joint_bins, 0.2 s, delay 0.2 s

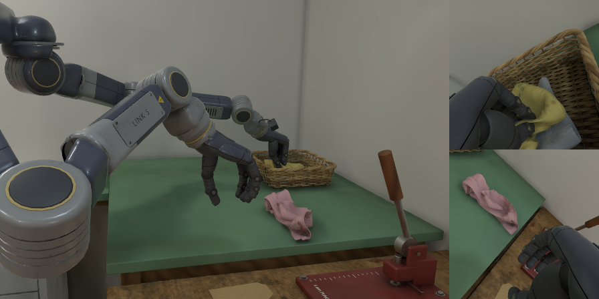R joints 31 67 -75 104 44 -76 42, 512 -26 133, 6 8 -99, 91 41 9, 36, tips 15 22 124, 21 72 125, 4 73 125, -13 73 122, -28 75 109. L joints 45 75 -80 38 45 -43 39, 702 521 51, 14 10 -99, -82 -55 -17, 0, tips 17 -43 123, 23 -56 127, 2 -50 126, -13 -47 122, -28 -49 110. Torso joints 526. Base. Camera 472 -776 385, 4 98 -21, 100 -4 2

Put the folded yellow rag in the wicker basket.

128 128 128 128 128 128 128 95 128 128 128 128 128 128 128 128 128 128 128 128 128 128 128 128 128 128 127 129 127 127 0 128 128 128 128 128 128 128 128 128 128 128 128 128 128 128 128 128 128 128
